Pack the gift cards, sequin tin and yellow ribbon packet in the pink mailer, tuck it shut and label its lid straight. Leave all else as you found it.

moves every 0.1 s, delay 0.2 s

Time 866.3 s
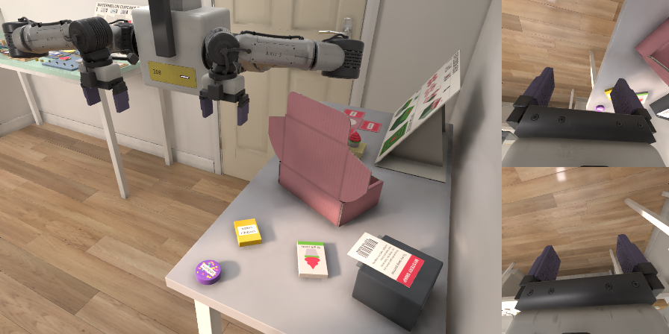C533 R408591462500600500589500455094e340558506 L486595452500600500589500455094e563563476

hold
R500499500 L500499500
R500495500e500495500 L500495500e500495500
R500490500e500490500 L500490500e500489500
R500485500e500485500 L500485500e500484500
R500481500e500481500 L500481500e500481500
R500477500e500478500 L500477500e500479500
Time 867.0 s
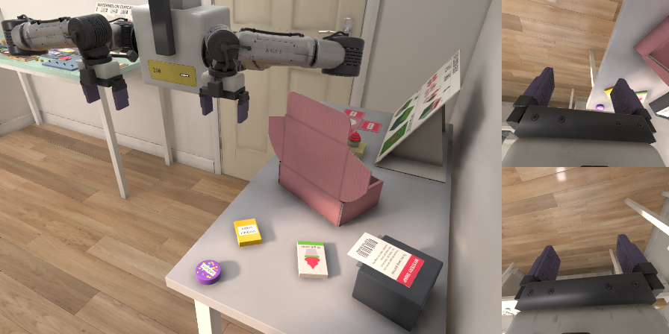C533 R408588462500600500589500455094e340556506 L486593452500600500589500455094e563561476

R500473500e501476500 L500473499e499477499
R500476500e501477500 L500475500e499478500
R500481500e500481500 L500481500e500481500
R500482500e500481500 L500483500e500482500
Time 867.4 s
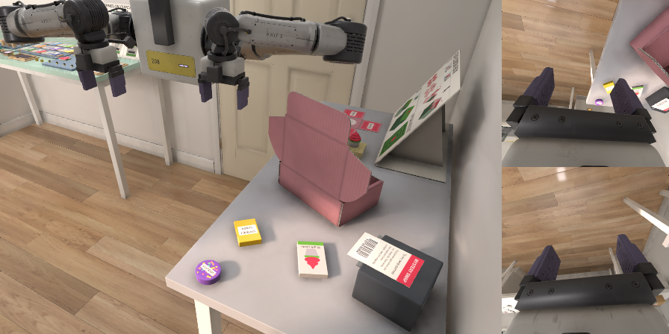C533 R408578462500600500589500455094e340546506 L486583452500600500589500455094e563552476

R500481500e500481500 L500482500e500481500
R500480500e500481500 L500480500e500481500
R500481500e500481500 L500480500e500481500
R500481500e500481500 L500481500e500481500
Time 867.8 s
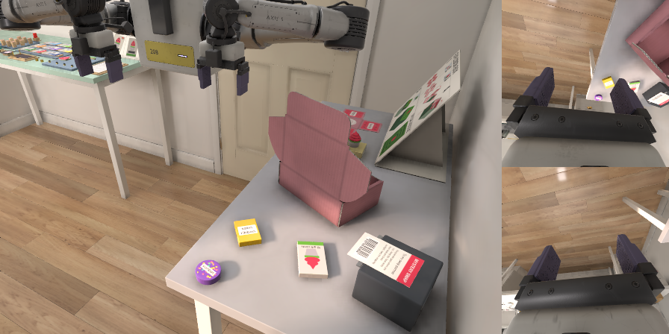C533 R408570462500600500589500455094e340538506 L486574452500600500589500455094e563543476

R500482500e500481500 L500482500e500481500
R500482500e500481500 L500482500e500481500
R500481500e500481500 L500482500e500481500
R500482500e500482500 L500482500e500481500
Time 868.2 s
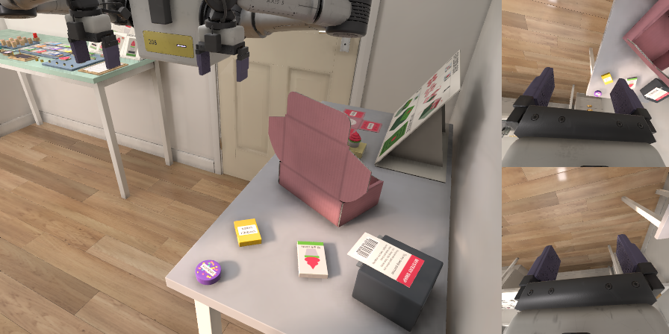C533 R408562462500600500589500455094e340529506 L486566452500600500589500455094e563535476

R500482500e500482500 L500482500e500482500
R500482500e500482500 L500482500e500482500
R500481500e500481500 L500481500e500482500
R500482500e500481500 L500481500e500481500
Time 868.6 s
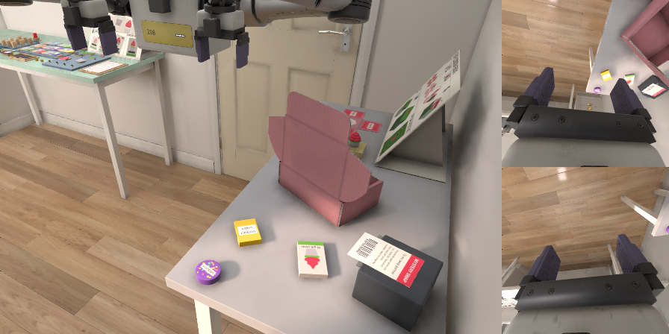C533 R408554462500600500589500455094e340521506 L486558452500600500589500455094e563527476

R500482500e500482500 L500482500e500481500
R500482500e500482500 L500482500e500482500
R500483500e500483500 L500483500e500483500
R500483500e500483500 L500483500e500483500
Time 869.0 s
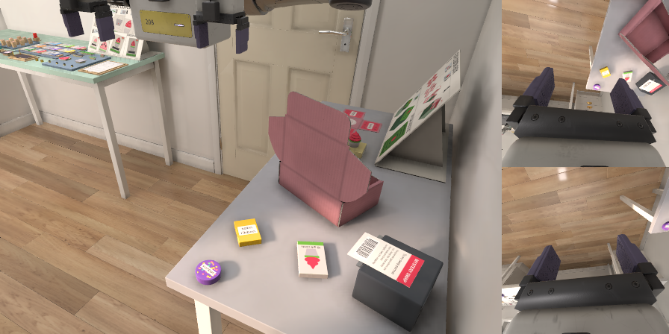C533 R408545462500600500589500455094e340513506 L486550452500600500589500455094e563518476

R500482500e500482500 L500482500e500482500
R500481500e500482500 L500481500e500482500
R500484500e500483500 L500484500e500483500
R500488500e499486499 L500488500e501484500
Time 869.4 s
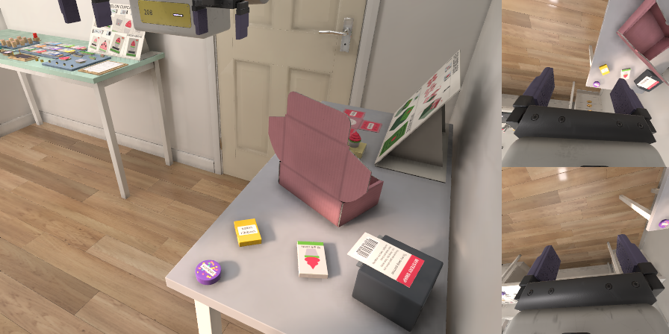C533 R408538462500600500589500455094e340506506 L486542452500600500589500455094e563511476

R500493500e499490499 L500493500e501490501
Le500496500
hold
hold
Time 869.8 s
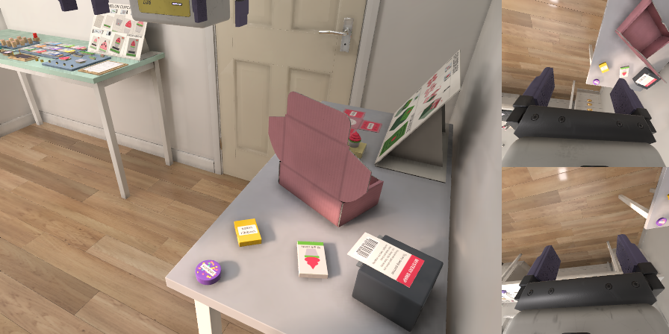C533 R408532462500600500589500455094e340499506 L486537452500600500589500455094e563504476

hold
hold
B500501501
B500503507
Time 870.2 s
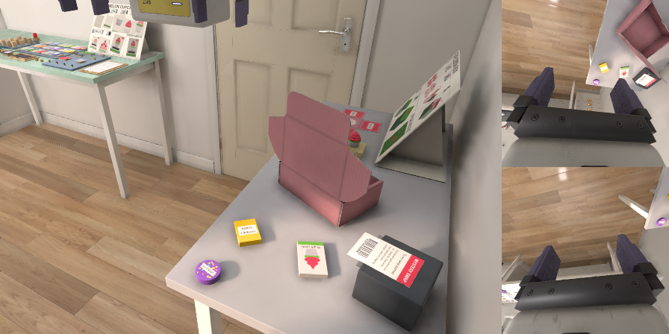C533 R408532462500600500589500455094e340499506 L486537452500600500589500455094e563504476

B500506516
B500509525
B500513534
B501517543
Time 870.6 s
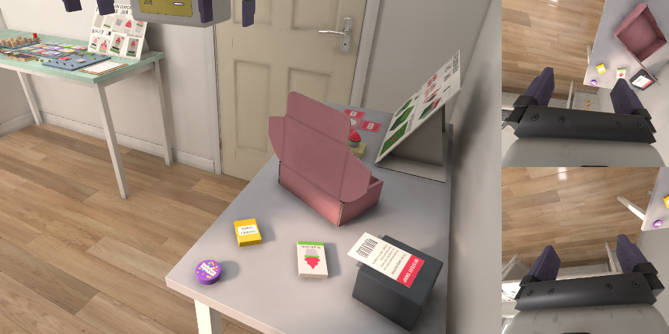C533 R411532461500600500590500457094e342499503 L490537453500600500590500457094e566504478

B502520551
B503523558
B504526564
B505529570
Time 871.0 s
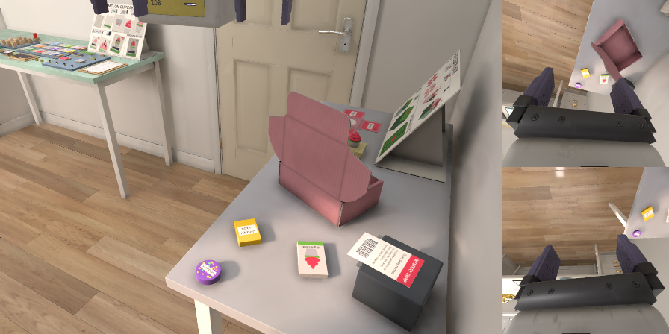C533 R434532454500600500596500471094e357499488 L513537457500600500596500471094e583504491

B507531574
B510531577
B513532580
B514532582
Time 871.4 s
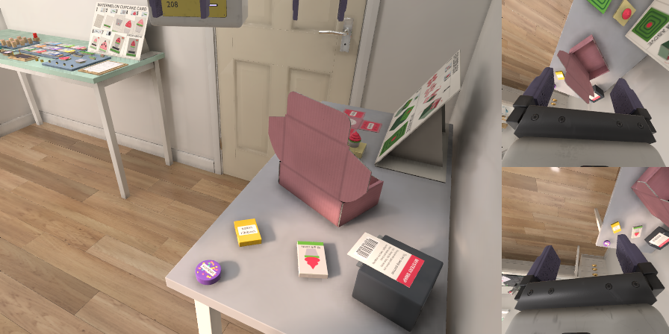C533 R470532447500600500600500492094e387499465 L547537467500600500600500492094e607504515

B516531581
B518529579
B519528578
B520526576
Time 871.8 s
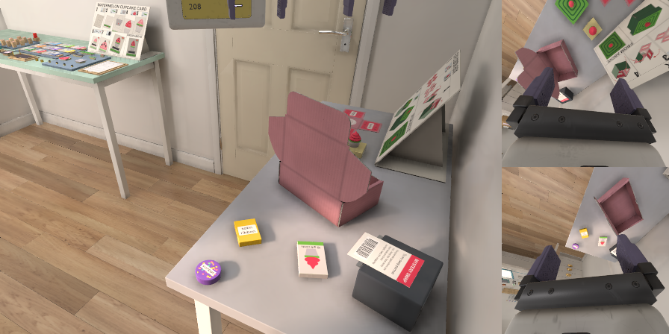C533 R506532445500600500599500513094e425499443 L577537482500600500599500513094e626504544

B520522571
B519519566
B518516560
B516513552
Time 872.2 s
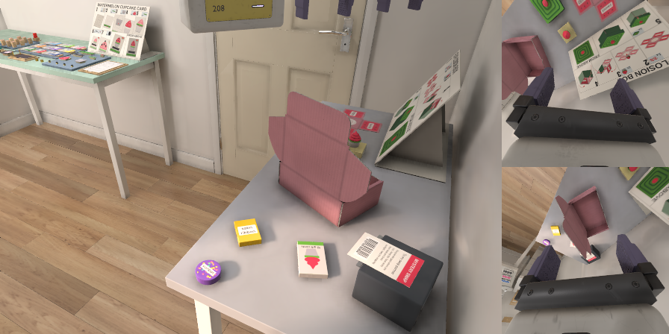C533 R546532449500600500593500538094e464499428 L605537502500600500593500538094e637505573

B514511545
B512509537
B509506528
B506503519
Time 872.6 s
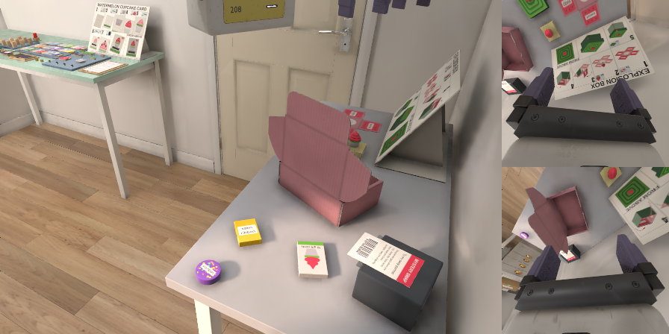C533 R568532456500600500586500551094e492499422 L618537517500600500586500551094e639504593

B503502510
hold
hold
hold
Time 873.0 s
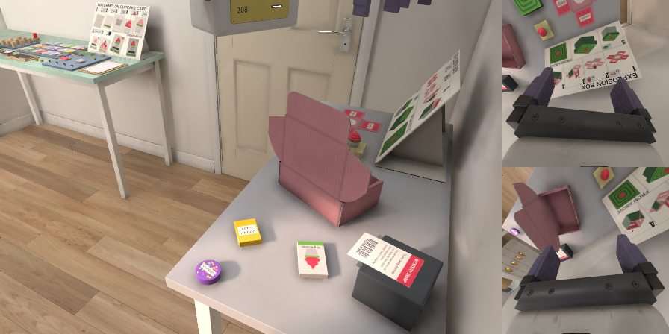C533 R574532458500600500583500556094e503499420 L621537522500600500583500556094e639504600

hold
hold
R492507486500492500500 L492511482500507500460
R484515472500484500500 L484523464500514500460
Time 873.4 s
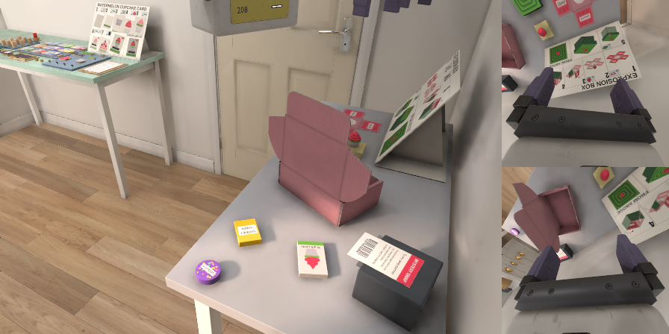C533 R574532458500600500583500556094e503499420 L621537521500600500583500556094e639504600

R480518465500481500500 L480528456500517500460
R481517468500481500500 L481527458500516500460
R481517469500481500500 L481528458500517500460e506488445
R480517467500481500500 L481528457499517500465e503491445
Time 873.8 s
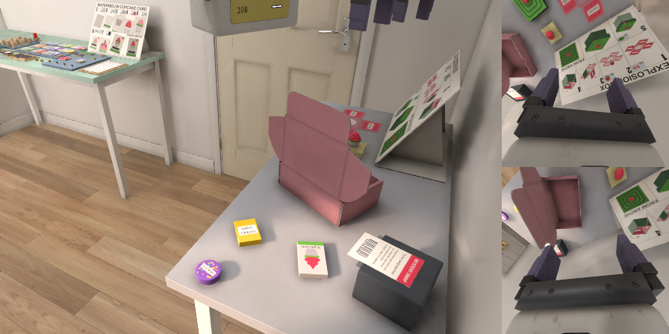C533 R568538447500600500569500573094e495504415 L615546507500600501592499538075e642499587

R480517467500481500500 L481527457499517500500e500496444
R481517468500481500500 L481527458500517501500e498500445
R482517468499481500500 L481527457500516501500
R481517467500481500500 L481528456499516500500
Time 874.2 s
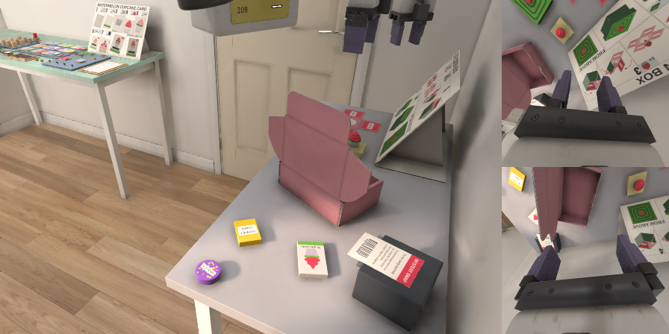C533 R559546433500600501545499589094e483510410 L607558489500600501599499514040e644495563

R481518468500481500500 L481528457499517500500
R481518468500481500500 L481527458499517500500
R481517468500481500500 L481526457499517500500e484512452
R481517467499481500500e478505498 L481527457500517500500e480514451
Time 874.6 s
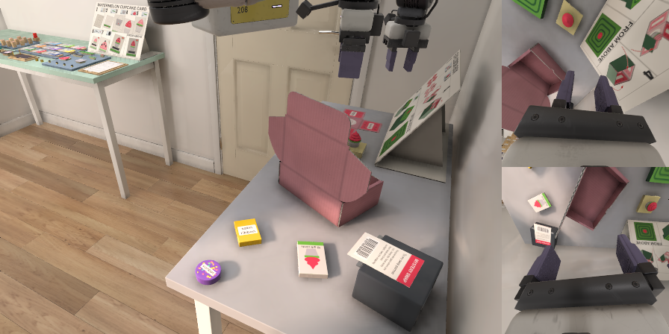C533 R551553419500600500518500598094e472515407 L599570470500600501599500489036e641499539

R481517467499481500500e480504498 L481527457500516500500e479517455
R481517468500481500500 L481527457499516500500e478520459
R481517468500481500500 L481527457499517500500e475521460
R481517468500481500500 L481527457499517500500e472522461
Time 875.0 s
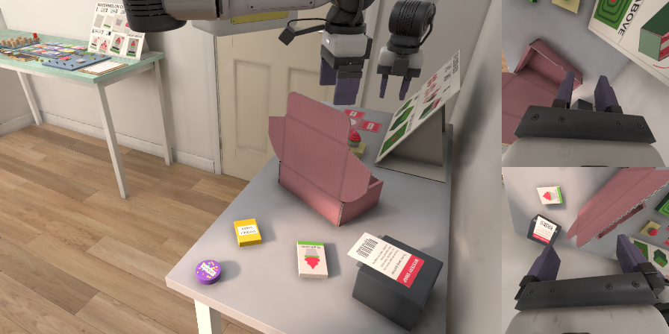C533 R544560406500600500493500600094e463518406 L592580454500600501595500468036e633505518

R481517468500481500500 L482527457499517500500e470524463
R480517468499481500500e492504499 L482527457500517500500e467525465
R481517468499481500500e489506501 L482527457500516500500e464527467
R481517467500481500500 L482527458499516500500e460527468
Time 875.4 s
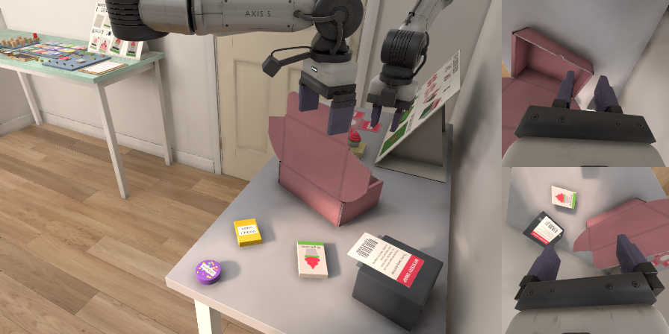C533 R535569390500600501461499592094e456521406 L583594433500600500582500443036e621515501

R481517468500480500500 L484529461499516499500
R481518468500480500500 L486531467499515499500
R481517468499481500500 L491529479499511500500
R482516470499483500500 L497526490499506500500
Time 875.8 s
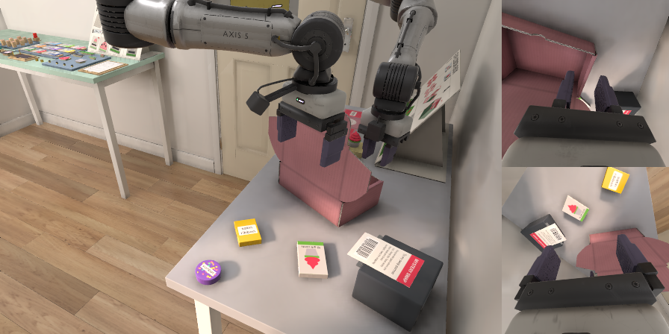C533 R527576376500600500436499577094e452524406 L575606416500600501566500425036e604527487

R490510482500489500500 L501516497500503500500
R497503494
hold
hold
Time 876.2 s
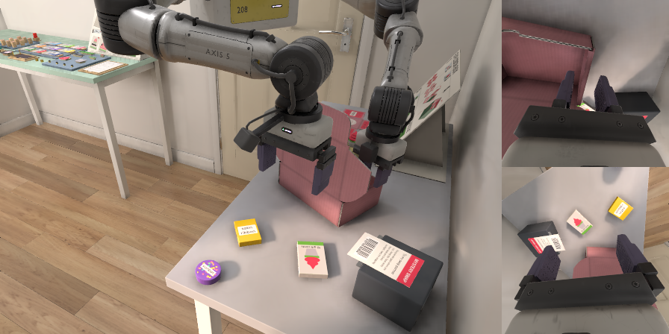C533 R521582366500600501422499562094e451527406 L573615412500600501559501419036e595536484

hold
L500500500e501506502
Le502513504
Le502517506
Le502518507
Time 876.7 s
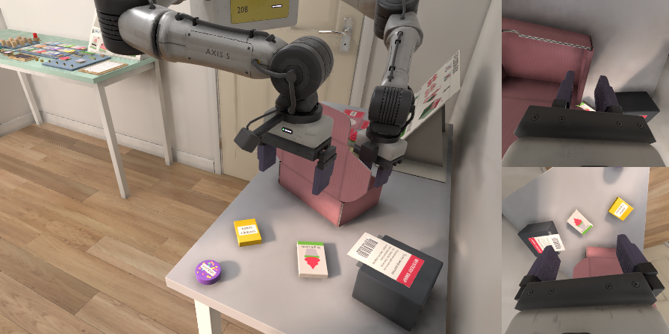C533 R521581366500600500422500563094e451527406 L574615411500600500559500419036e595537484

Le500519506
Le498519506
Le498516506
hold
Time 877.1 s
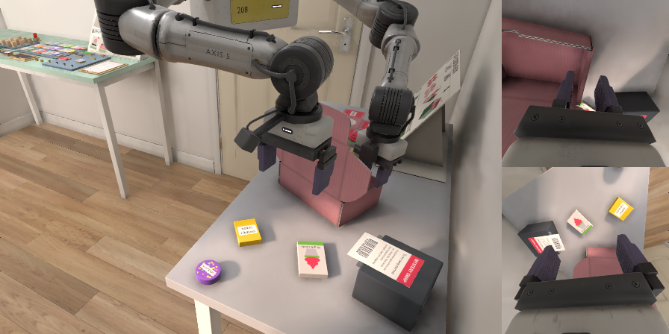C533 R521581366500600500422500563094e451527406 L574615412500600500559501419036e596545487

hold
hold
hold
L500503500
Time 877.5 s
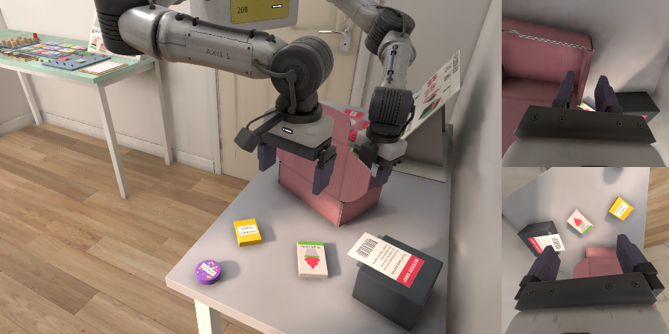C533 R521581366500600500422500563094e451527406 L574615412500600500559501419036e595549488

L500517500
L500532500500500500464
L499533500
L499524500
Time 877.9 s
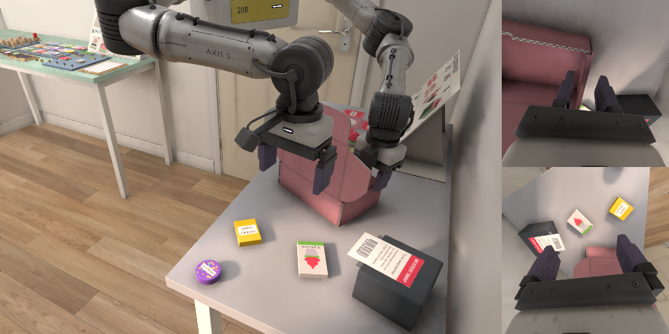C533 R521581366500600500422500563094e451527406 L574620411500600500559501419036e594550488

L500511500
L501503500
L501500500
hold
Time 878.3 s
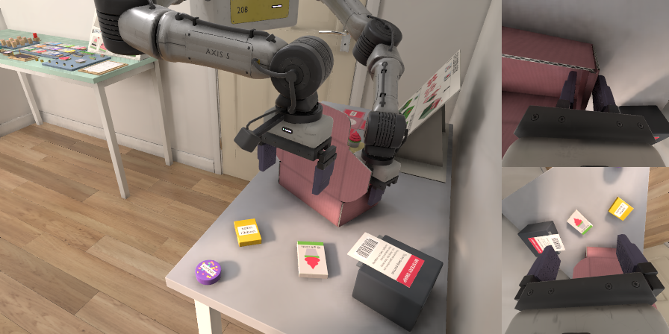C533 R521581366500600500422500563094e451527406 L574628412500600500559501419025e588556488

hold
hold
L505500507500492500500
L510500514500484500500
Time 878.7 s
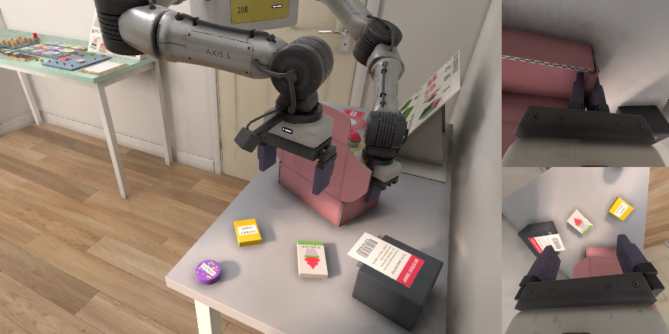C533 R521581366500600500422500563094e451527406 L574628412500600500559500419009e588556488

L512500518500480500500
L510500518500480500500
L508500519500480500500
L508500519500481500500
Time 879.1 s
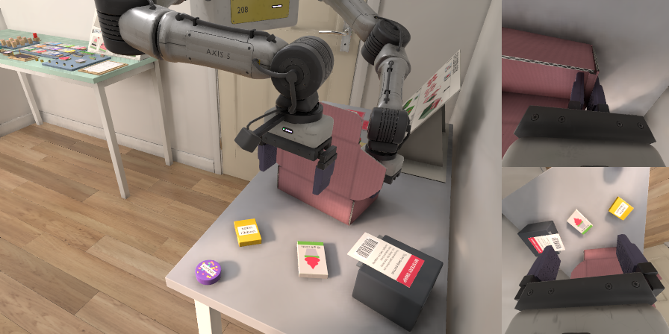C533 R521581366500600500422500563094e451527406 L577628417500600500576500435009e595557492

L507500520500481500500
L505500520500480500500
L503500520500480500500e517502515
L502500520500481500500
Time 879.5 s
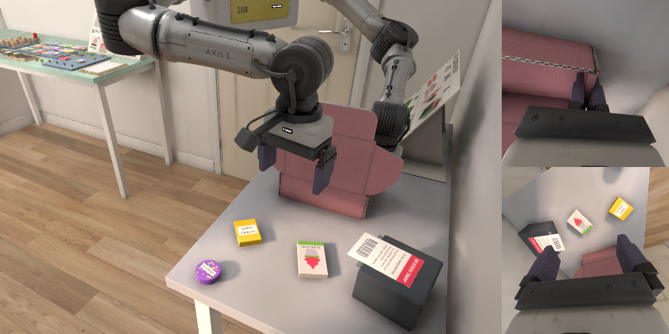C533 R521581366500600500422500563094e451527406 L580628426500600500592500460009e604559500

L501500520500481501500
L499501520500480501500
L498501520500480500500
L497500520500481500500
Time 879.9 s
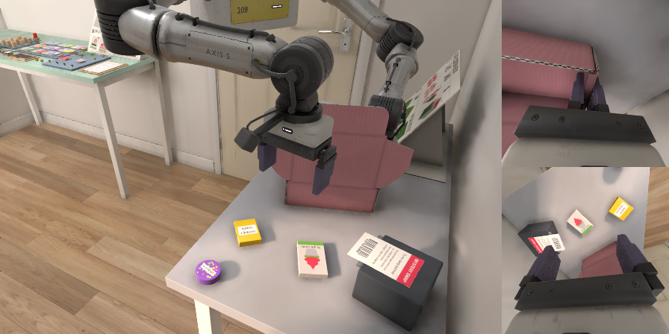C533 R521581366500600500422500563094e451527406 L581628435500600500599500489009e611560507

L495500520500481500500
L494500519500480500500
L493500518500480500500
L492500517500481500500
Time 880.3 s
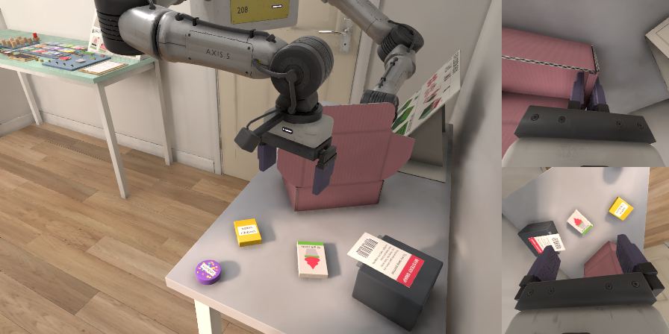C533 R521581366500600500422500563094e451527406 L579628443500600500598500518009e615564514

L491501517500481500500e503506511
L490500516500481500500e502506510
L489500515500480500500e500508510
L487500514500480501500e499509509
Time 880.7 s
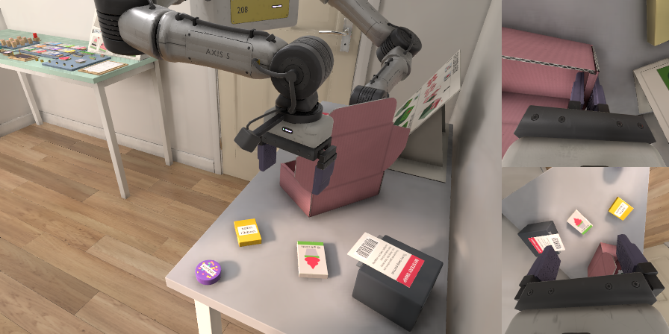C533 R521581366500600500422500563094e451527406 L576628451500600500589500546009e617567519

L486500513500481501500
L487501512500482500523
L492500507500489500500
hold
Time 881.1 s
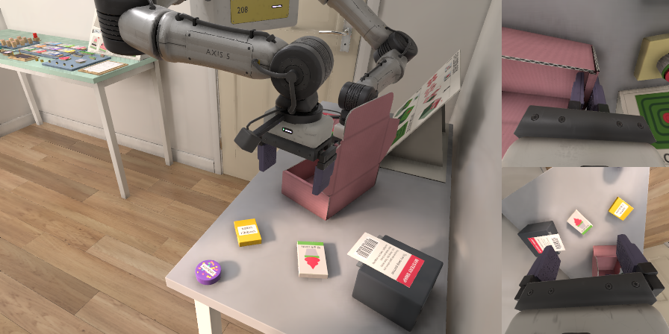C533 R521581366500600500422500563094e451527406 L570628457500600500572500570009e616571523

hold
hold
hold
hold
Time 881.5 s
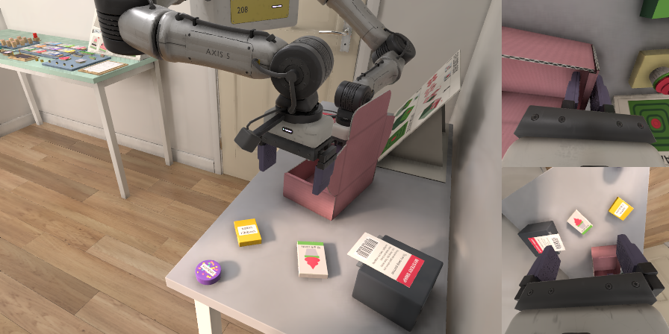C533 R521581366500600500422500563094e451527406 L569628458500600500567500574025e616572525

hold
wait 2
R507521503500492500490 L500477501
R514541505500484500500 L502456501500501500497
R518550507500481500500e521522503 L507456503499506500500
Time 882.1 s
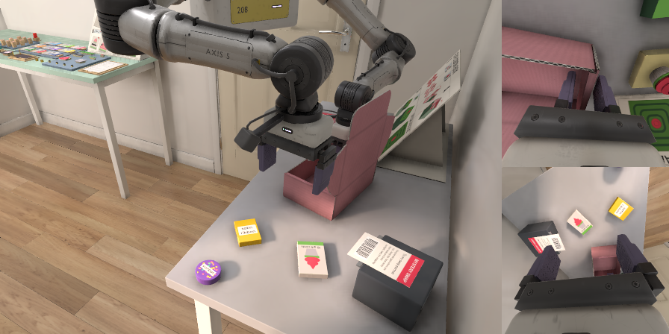C533 R521582366500600500421500562094e451527406 L569627458500600500567500574032e616572524

R518549507500481500500e521520505 L510468505498512500500
R516548507500481499500 L511477506498516500500
R516548507500481499500 L512481506497518500500
R515548506499481500500 L513482506497519500500
